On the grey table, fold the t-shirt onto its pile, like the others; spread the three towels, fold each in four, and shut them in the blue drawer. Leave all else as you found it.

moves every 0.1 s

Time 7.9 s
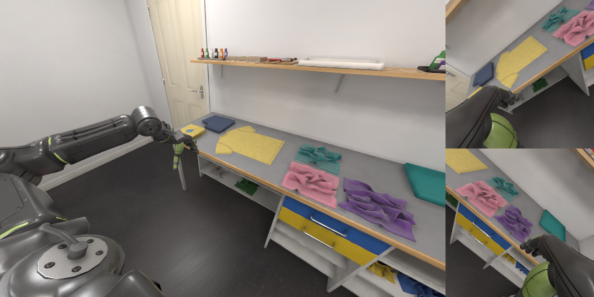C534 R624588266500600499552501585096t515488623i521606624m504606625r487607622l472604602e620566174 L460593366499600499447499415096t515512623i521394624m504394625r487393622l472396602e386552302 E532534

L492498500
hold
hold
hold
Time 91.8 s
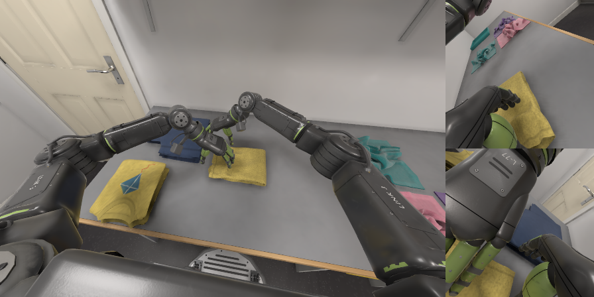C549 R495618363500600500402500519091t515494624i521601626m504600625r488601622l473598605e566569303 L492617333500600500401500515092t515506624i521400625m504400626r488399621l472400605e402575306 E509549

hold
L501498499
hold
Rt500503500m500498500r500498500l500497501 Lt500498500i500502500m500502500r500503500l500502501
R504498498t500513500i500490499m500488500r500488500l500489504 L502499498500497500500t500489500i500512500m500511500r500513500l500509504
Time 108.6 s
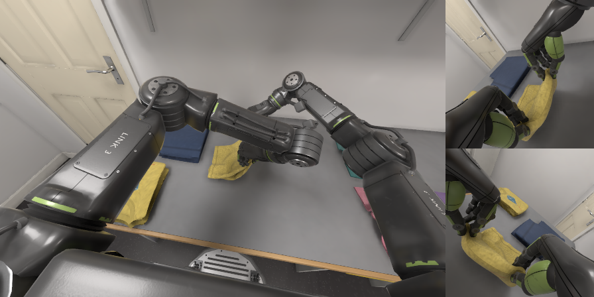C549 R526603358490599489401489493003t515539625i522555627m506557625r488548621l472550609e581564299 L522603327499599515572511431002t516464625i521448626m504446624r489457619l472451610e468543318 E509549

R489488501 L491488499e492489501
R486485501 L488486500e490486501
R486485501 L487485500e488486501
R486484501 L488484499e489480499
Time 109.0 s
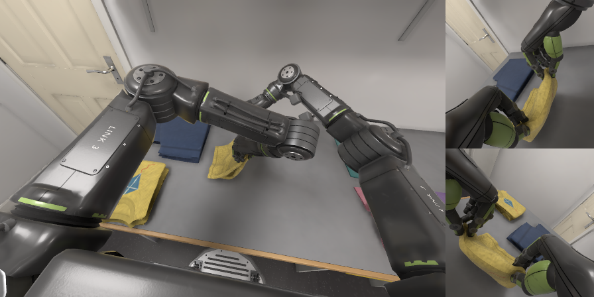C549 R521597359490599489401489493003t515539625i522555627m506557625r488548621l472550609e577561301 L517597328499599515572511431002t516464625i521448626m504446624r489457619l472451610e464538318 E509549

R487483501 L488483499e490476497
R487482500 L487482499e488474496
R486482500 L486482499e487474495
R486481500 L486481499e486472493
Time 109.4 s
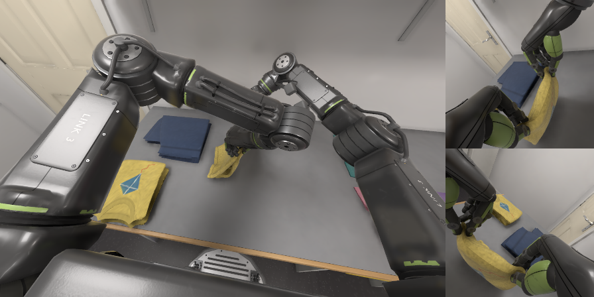C549 R515590360490599489401489493003t515539625i522555627m506557625r488548621l472550609e573557303 L512590328499599515572511431002t516464625i521448626m504446624r489457619l472451610e459527316 E509549

R487481500 L485481499e486473492
R488480499 L485480499500501500500e485474491
R488479499500501500500 L484479499e485472488
R488477499500503500500 L483478498499503500500e481469485
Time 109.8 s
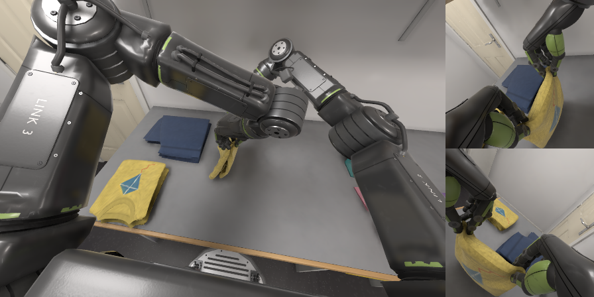C549 R510581360490599489401489494003t515539625i522555627m506557625r488548621l472550609e568552304 L505581328500599515571511430002t516464625i521448626m504446624r489457619l472451610e453514312 E509549

R489476498500506500500 L482476498500506500500e476473485
R489475496500507500500 L481474498500508500500e471481489
R489475495500507500500 L480474498500508500500e470482487
R490474495500508500500 L481475498500507500500e472480483
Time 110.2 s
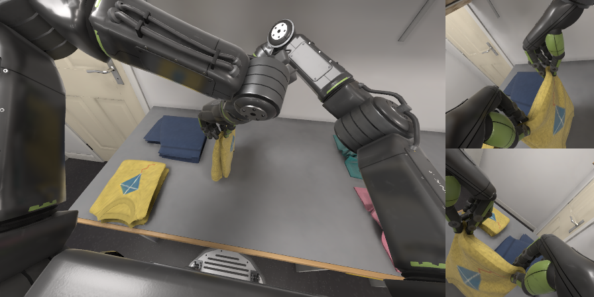C549 R505571359489599490401489505003t515539625i522555627m506557625r488548621l472550609e569547304 L497571328502599515563510423002t517464625i521448626m504446624r489457619l472451610e441504306 E509549

R493478494500508500500 L483478497500508500500e473486485
R496481493500509500500 L487482497500509500500e474493490
R499486492500511500500 L490486497500511500500
R503488491500513500500 L491488496500513501500
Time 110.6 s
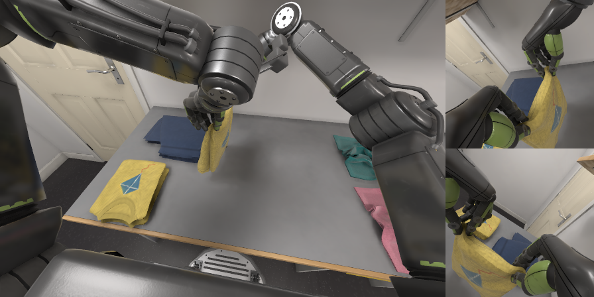C549 R504563357488599492403490520002t514539625i522555627m506558625r488548621l472550609e574543302 L491563327504599514550510414002t517464625i521448626m504447624r489457619l472451610e430499300 E509549

R506490489500515500500 L492489496501515500500
R508490486500515500500 L493491495501516500500
R509491484500515500500 L493491495500516500500
R510492484500516500500 L494492495500515500500
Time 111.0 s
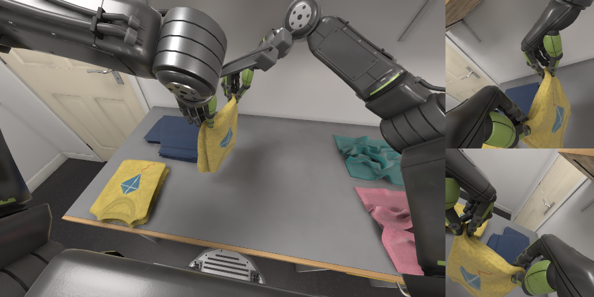C549 R507560351487599495410490542002t513539624i522555627m506558625r488548621l472550609e585542298 L488560325507599513528510405002t518464625i521448626m504447624r489457619l472451610e417501298 E509549

R511493483500516501500 L495493495500515500500
R511494482499515501500 L496494496500515500500
R511495482499515500500e521490485 L496494497500515500500
R510495483500515500500 L497495497500515500500
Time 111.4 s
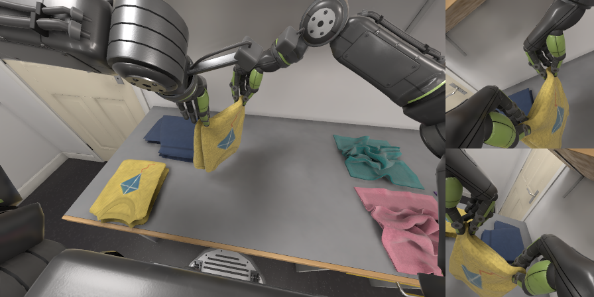C549 R512558344485599499423489563002t513539624i522554627m506558626r488548621l472550609e596539291 L486557324510599511506510401002t518464625i521448626m504447624r489457619l472451610e407506296 E509549

R510496483500515500500 L497496497500515500500
R509497484499514500500 L499497498500515500500
R507497485499514500500 L500498499500515500500
R507497486500514499500 L500498500501514500500
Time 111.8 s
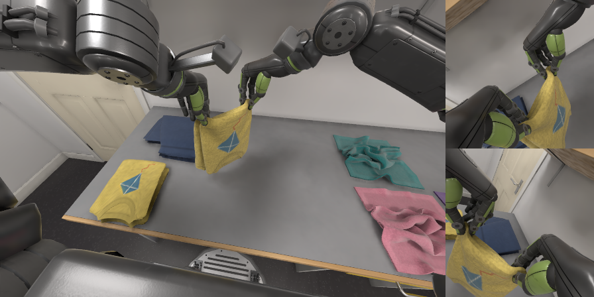C549 R515556338485599502438489578002t512540624i522554626m506559626r488548621l472550609e602535286 L486557324512599508483510402001t519464625i521448626m504448624r489457619l472451610e399511294 E509549

R507498486500514499500 L500497500501514500500
R506498485500513500500 L501497500500514500500
R506498486500513500500 L502498500500513500500
R506498487499513500500 L502498500500512499500
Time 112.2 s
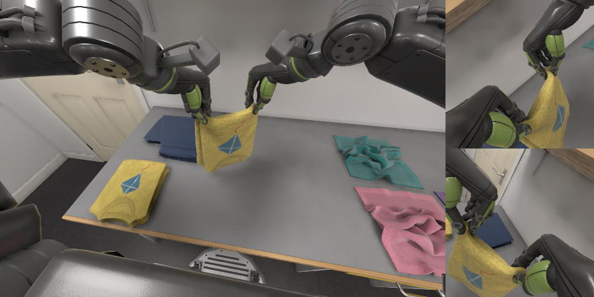C549 R518556332486599505456489589001t511540624i522554626m506559626r488548621l472550609e605531282 L487556324513599506463511408001t519463625i521447626m504448624r489457619l472451610e395517294 E509549

R505498487499512500500 L502498501500512499500
R505499487500512499500m498484493e502489494 L502498501500512500500
R505499487500511499500e501488494 L502498501500511500500
R504498487500511500500 L503498501500511500500
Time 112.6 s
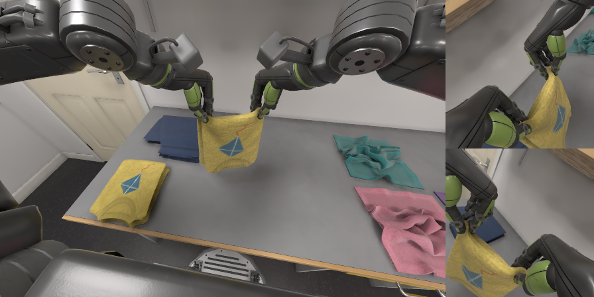C549 R520556327487599507472489596001t509540624i522554626m503559626r488548621l472550609e606527280 L488556325515599503448510415000t519463625i521447626m504448624r489457619l472451610e392521294 E509549

R504498488500510500500l500499500 L504498501500511500500
R504498489500509500500m502483492 L504499501500510500500
R504499490499509500500 L503499501500509500500
R504499490499509500500 L503499501501508500500
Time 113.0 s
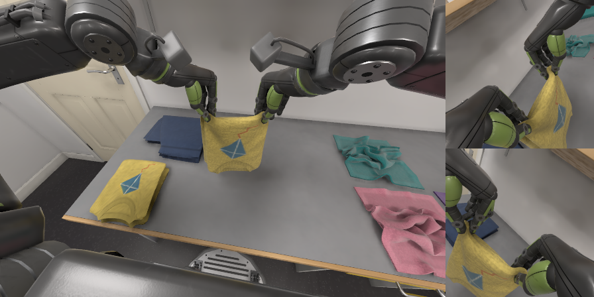C549 R522556323488599509487490599001t509540624i522553626m503559626r488548621l472549609e606524278 L489556326515599501435510424000t519463625i521447626m504448624r489457619l472451610e391523295 E509549

R503499491500508499500 L503499501501507500500
R502499494 L502498500500505500500
R501499497500501500500
hold
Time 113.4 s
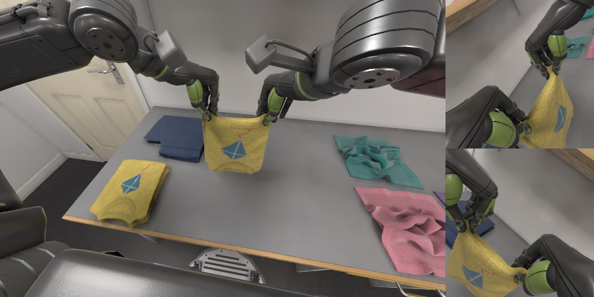C549 R523556321489599509493490599001t509540624i522553626m503559626r488548621l472549609e605522278 L490556326515599500431510428000t520463625i521447626m504448623r489457619l472451610e392524296 E509549

hold
hold
L500499499
L501500499
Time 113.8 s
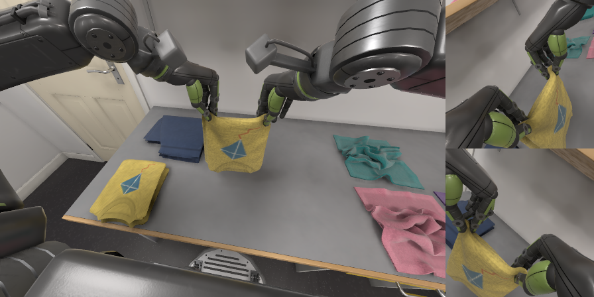C549 R523556321489599509492490599001t509540624i522553626m503559626r488548621l472549609e605522278 L490556326515599500431510428000t520463625i521447626m504448623r489457619l472451610e391524296 E509549

R501499498
L500499498
hold
hold
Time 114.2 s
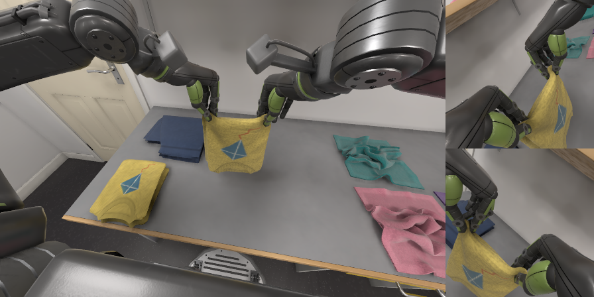C549 R523556321489599509492490599001t509540624i522553626m503559626r488548621l472549609e605522278 L490556326515599500431510428000t520463625i521447626m504448623r489457619l472451610e391524296 E509549

R500499499
hold
hold
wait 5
B498503500
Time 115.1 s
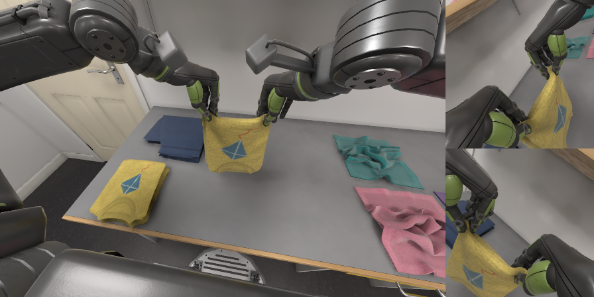C549 R523556321489599509492490599001t509540624i522553626m503559626r488548621l472549609e605522278 L490556326515599500431510428000t520463625i521447626m504448623r489457619l472451610e391524296 E509549

B495509500
B490518500
B486527500
B482534500
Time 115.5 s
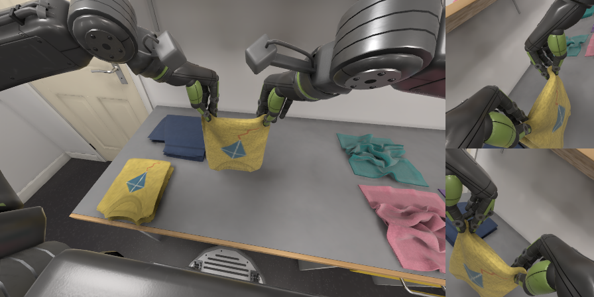C549 R522556321488599509492490599001t509540624i522553626m503559626r488548621l472549609e603522278 L489556326514599500431510428000t520463625i521447626m504448623r489457619l472451610e389524295 E509549

B478540500
B474547499
B472552499
B470555500
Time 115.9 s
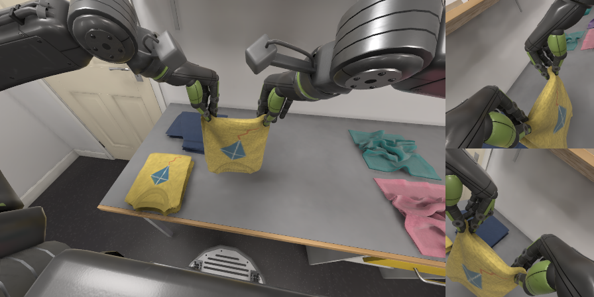C549 R523556321489599509492490599001t509540624i522553626m503559626r488548621l472549609e604522278 L490556326515599500431510428000t520463625i521447626m504448623r489457619l472451610e391524295 E509549

B468557500
B467559499
B468560499
L500499499 B469558500
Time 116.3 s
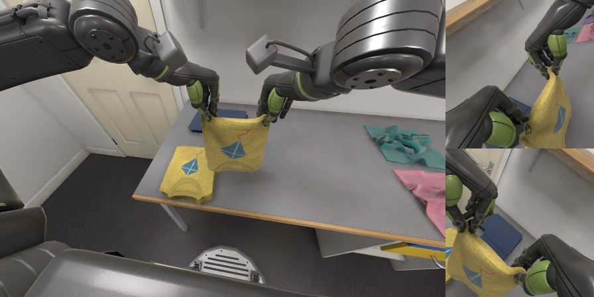C548 R523556321489599509492490599001t509540624i522553626m503559626r488548621l472549609e605522278 L490556326515599500431510428000t520463625i521447626m504448623r489457619l472451610e392524296 E509549

B469556500
B471553500
B474548499
B477542499
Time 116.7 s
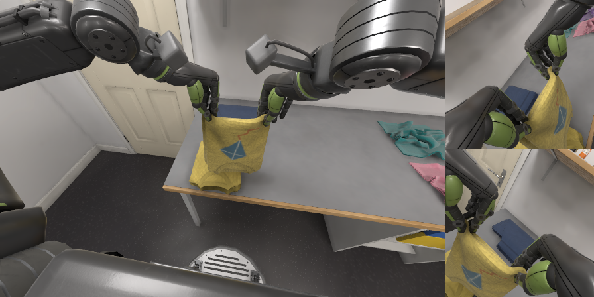C548 R523556321489599509492490599001t509540624i522553626m503559626r488548621l472549609e606522278 L490556326515599500431511428000t520463625i521447626m504448623r489457619l472451610e393525296 E509549

B480536500
B484529500
B489521500
B493512500
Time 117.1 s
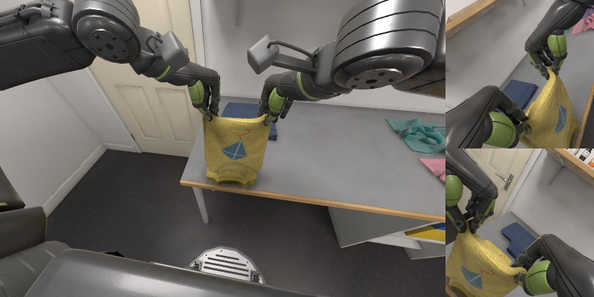C548 R523556321489599510492490599001t509540624i522553626m503559626r488548621l472549609e607522278 L491556326515599500431511428000t520463625i521447626m504448623r489457619l472451610e393524297 E509549

hold
hold
hold
hold
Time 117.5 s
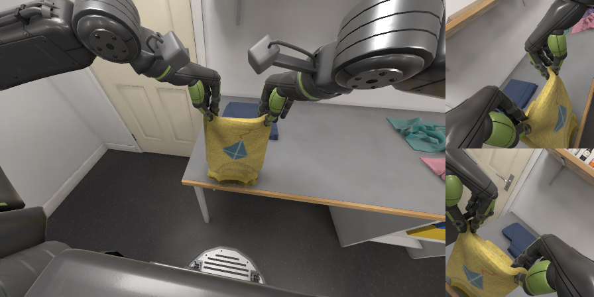C549 R523556321489599509492490599001t509540624i522553626m503559626r488548621l472549609e605522278 L491556326514599500431510428000t520463625i521447626m504448623r489457619l472451610e392524296 E509549

hold
hold
hold
hold
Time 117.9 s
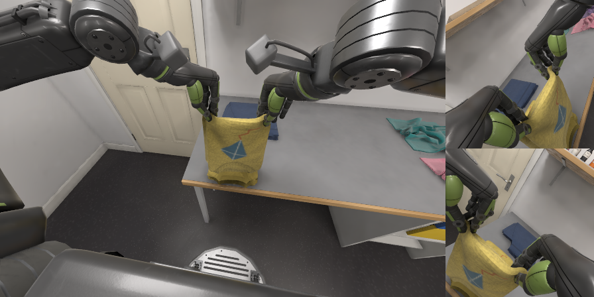C548 R523556321489599509492490599001t509540624i522553626m503559626r488548621l472549609e605522278 L490556326515599500431510428000t520463625i521447626m504448623r489457619l472451610e392524296 E509549

hold
R501499499
hold
hold
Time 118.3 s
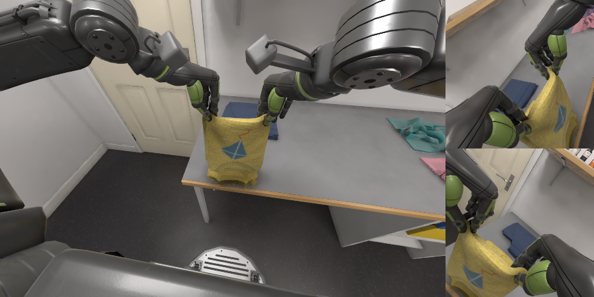C549 R523556321489599509492490599001t509540624i522553626m503559626r488548621l472549609e605522278 L490556326515599500431510428000t520463625i521447626m504448623r489457619l472451610e392524296 E509549

hold
hold
hold
hold
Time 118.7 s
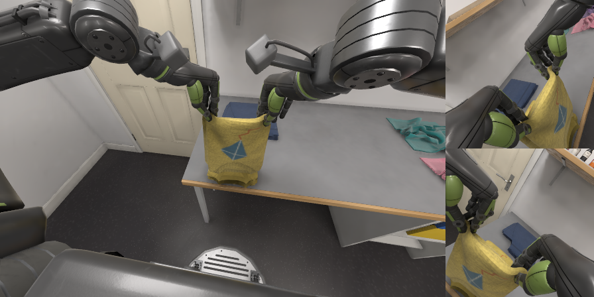C549 R523556321489599509492490599001t508540624i522553626m503559626r488548621l472549609e605522278 L490556326515599500431510428000t520463625i521447626m504448623r489457619l472451610e392524296 E509549

hold
hold
hold
hold
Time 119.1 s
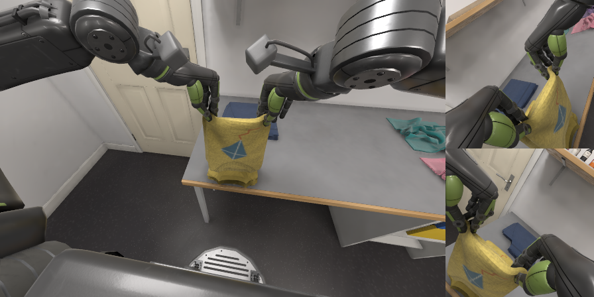C549 R523556321489599509492490599001t508540624i522553626m503559626r488548621l472549609e605522278 L490556326515599500431510428000t520463625i521447626m504448623r489457619l472451610e392524296 E509549

hold
hold
hold
hold
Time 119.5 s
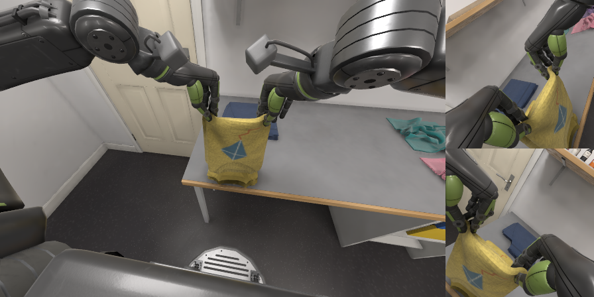C549 R523556321489599509492490599001t508540624i522553626m503559626r488548621l472549609e605522278 L490556326515599500431510428000t520463625i521447626m504448624r489457619l472451610e392524296 E509549

hold
hold
hold
R499503492 L499503492
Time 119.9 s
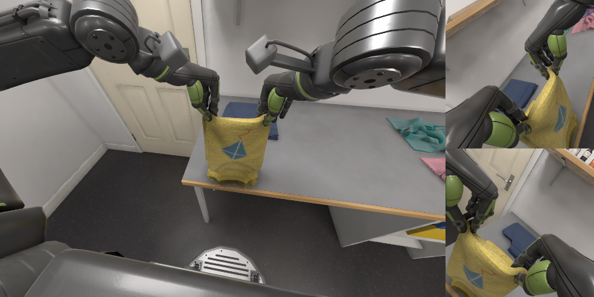C549 R523556321489599509492490599001t508540624i522553626m503559626r488548621l472549609e605522278 L490556326515599500431510428000t520463625i521447626m504448623r489457619l472451610e392524296 E509549

R498507485 L498506485
R498508484 L497508483
R498508486 L497509485
R498510489 L498510489
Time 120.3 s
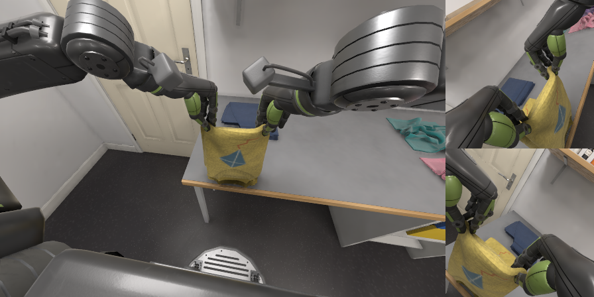C548 R522559316489599510492489599001t508540624i522553626m503559626r488548621l472549609e605522278 L489559320515599500431511428000t520463625i521447626m504448624r489457619l472451610e389526294 E509549

R499511492 L498511492
R500512495 L499511495
R500512498499500500500 L500512498499500501500
R501513504498500500500 L501513504498500501500
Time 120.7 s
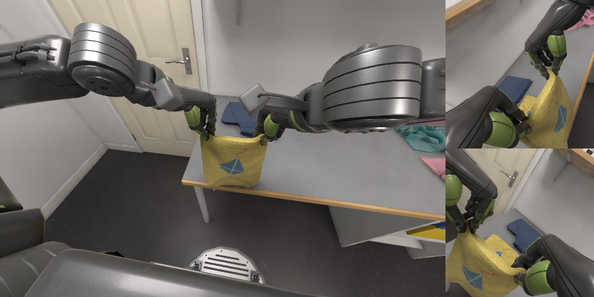C548 R521565314489599509492490599001t508540624i522553626m503559626r488548621l472549609e605525279 L488565318514599500431510428000t520463625i521447626m504448624r489457619l472451610e388528294 E509549

R502514510496500501500 L502514510497500501500
R503513514496500501500 L503514513496500501500
R503513515496500501500 L503513515496500500500
R503512515496500500500 L502511516496500500500e504502505
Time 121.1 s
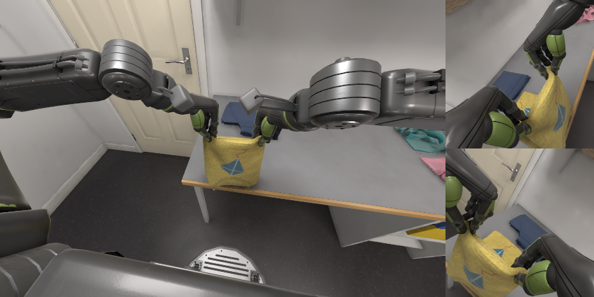C549 R522572319488599503492496600001t508540624i522553626m503559626r488548621l472549609e606530281 L489571324514599494431505428000t520463625i521447626m504448623r489457619l472451610e390531297 E509549

R502511516496500500500 L501511517496500501500e505502506
R502510517496500501500 L502510517496500501500
R502511518495500501500e499507504 L502512518495500501500
R503512519495500501500e498506504 L502512519495499501500
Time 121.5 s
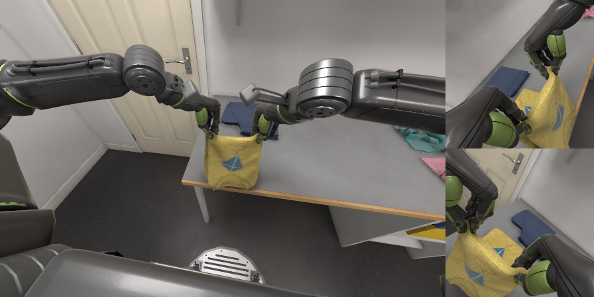C549 R523577327487599496492503600001t508540624i522553626m503559626r488548621l472549609e605533283 L490577332512598487431499427000t519463625i521447626m504448623r489457619l472451610e393533301 E509549

R503513518496500501500 L502512518496499500500
R502513517496499501500 L502513517496500500500
R502513518496499500500 L502513517496500501500
R503513518496500500500 L502514518496499501500
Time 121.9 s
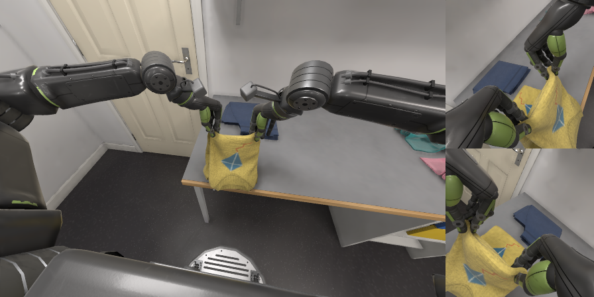C549 R524583335486598488491510599001t508540624i522553626m503559626r488548621l472549609e603537286 L491583339511597480432493427000t519463625i521447626m504448623r489457619l472451610e397536304 E509549

R503514518496500501500 L503514517496499500500
R503514518496499501500 L503514517496499500500
R502514517496499501500 L502514517496499501500
R502514517496500501500 L502514517496499501500
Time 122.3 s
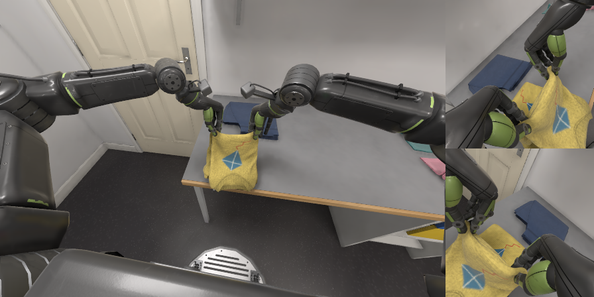C549 R525590343485597482490517598001t508540624i522553626m503559626r488548621l472549609e601542288 L492590347511596473433487427000t519463625i521447626m504448623r489457619l472451610e401539308 E509549

R502515517496500500500 L502514516496500500500
R503514517496499500500 L501514516496500500500e512506508
R502514516496499501500 L502514516496499501500
R502514516497500501500 L502513516497499501500
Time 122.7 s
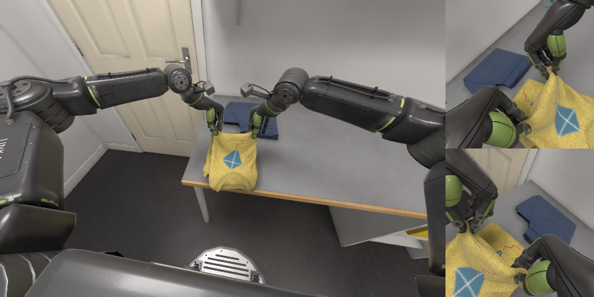C549 R525597351484596475489524597001t508540624i522553626m503559626r488548621l472549609e597546292 L493597355510594467433482428000t519463625i521447626m504448623r489457619l472451610e407542312 E509549

R502514516497500501500e490506507 L502514516497500501500
R503514516496500500500 L502514515496500500500
R502513515496499500500 L501514514496499500500
R502514514496499500500 L501515514496499501500
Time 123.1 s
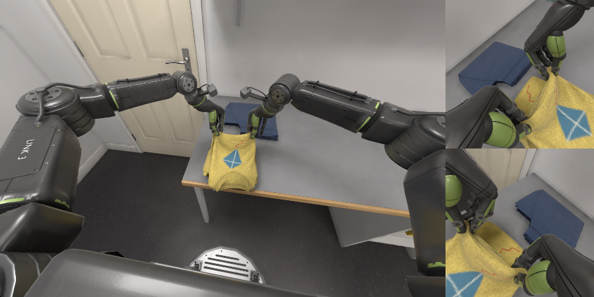C549 R526605358484594469489530595001t509540624i522553626m503559626r488548621l472549609e592550295 L493605361510592461434477429000t519463625i521447626m504448623r489457619l472451610e413547315 E509549

R502513513497500501500 L502513514497500501500
R502512513497500501500 L502512513497500500500
R502512512497500500500 L501512512497499500500
R501512512497500500500 L501513511497500501500
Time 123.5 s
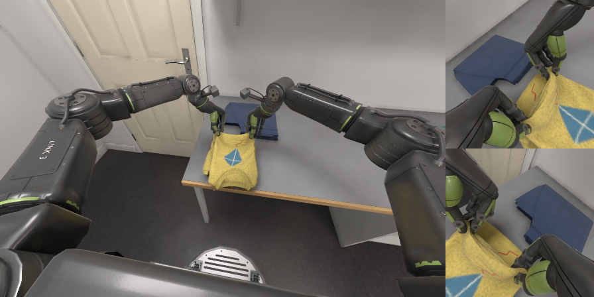C549 R527610364483592464488535593001t509540624i522553626m503559626r488548621l472549609e586554298 L494611367510589456435473430000t519463625i521447626m504448623r489457619l472451610e420552318 E509549

R501512511497500500500 L501512511497500501500
R502512510497500501500 L501511511497500500500
R502511510498500501500 L501511510497500500500
R501511509498500500500 L501511509498500501500
